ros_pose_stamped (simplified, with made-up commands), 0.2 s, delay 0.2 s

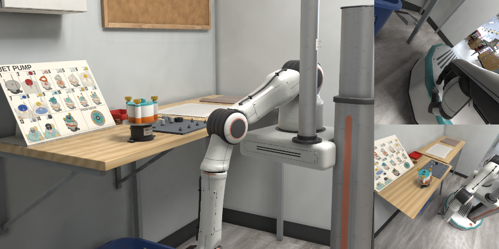R 139 267 264, -15 -8 -98, 28 -96 3, 15, tips 24 40 155, 25 95 157, 3 60 103, -14 57 94, -30 56 85. Base. Camera -777 1357 1174, 71 -68 -18, -70 -72 -2
pose: {position: {x: 0.1392, y: 0.2671, z: 0.2642}, orientation: {x: 0.987, y: 0.137, z: -0.082, w: 0.028}}
gripper: {position: 0.0155}
thumb: {thumb_x: 0.0240, thumb_y: 0.0405, thumb_z: 0.1546}
index: {index_x: 0.0250, index_y: 0.0949, index_z: 0.1574}
middle: {middle_x: 0.0026, middle_y: 0.0597, middle_z: 0.1027}
ring: {ring_x: -0.0143, ring_y: 0.0567, ring_z: 0.0940}
little: {little_x: -0.0304, little_y: 0.0556, little_z: 0.0845}
base: {forward: 0.0000, left: 0.0000, turn_left: 0.000}

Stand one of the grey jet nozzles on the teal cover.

pose: {position: {x: 0.1391, y: 0.2676, z: 0.2639}, orientation: {x: 0.987, y: 0.137, z: -0.082, w: 0.027}}
gripper: {position: 0.0105}
thumb: {thumb_x: 0.0240, thumb_y: 0.0445, thumb_z: 0.1546}
index: {index_x: 0.0250, index_y: 0.0889, index_z: 0.1564}
middle: {middle_x: 0.0036, middle_y: 0.0617, middle_z: 0.1057}
ring: {ring_x: -0.0143, ring_y: 0.0567, ring_z: 0.0941}
little: {little_x: -0.0294, little_y: 0.0551, little_z: 0.0843}
